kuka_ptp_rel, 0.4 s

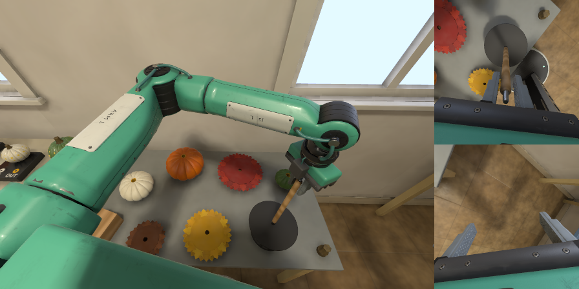R joints -20 65 25 125 -127 94 -35, 434 -549 300, 29 -23 -93, 75 -54 37, 110. L joints 93 1 -89 102 -87 90 47, 421 -132 376, 0 0 -100, -81 -59 1, 24. Torso joints 720. Base. Camera 132 16 792, 67 17 -72, 24 -97 0

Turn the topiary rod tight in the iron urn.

L: PTP_REL {A1 0.35, A2 0.01, A3 -0.35, A4 -0.03, A5 0.28, A6 -0.45, A7 23.81}
